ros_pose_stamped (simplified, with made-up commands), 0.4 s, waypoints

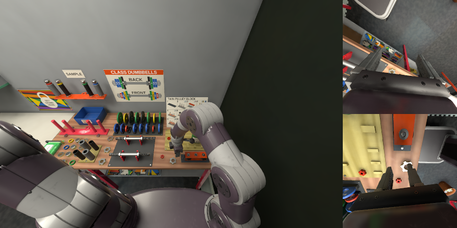R 385 -35 835, 1 0 -100, -98 -20 -1, 40. L 166 402 903, 0 0 -100, -42 91 0, 94. Base. Camera 23 1 1542, 71 0 -70, 0 -100 0
right_pose: {position: {x: 0.3851, y: -0.0350, z: 0.8350}, orientation: {x: -0.774, y: 0.634, z: -0.004, w: 0.000}}
right_gripper: {position: 0.0401}
left_pose: {position: {x: 0.1657, y: 0.4020, z: 0.9026}, orientation: {x: 0.216, y: -0.976, z: 0.002, w: 0.001}}
left_gripper: {position: 0.0940}
base: {forward: 0.0000, left: 0.0000, turn_left: 0.000}

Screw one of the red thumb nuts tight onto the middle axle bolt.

right_pose: {position: {x: 0.3893, y: 0.0634, z: 0.7879}, orientation: {x: -0.832, y: 0.555, z: 0.000, w: 0.001}}
left_pose: {position: {x: 0.1659, y: 0.4023, z: 0.9024}, orientation: {x: 0.216, y: -0.976, z: 0.002, w: 0.001}}
base: {forward: -0.0002, left: 0.0000, turn_left: 0.000}
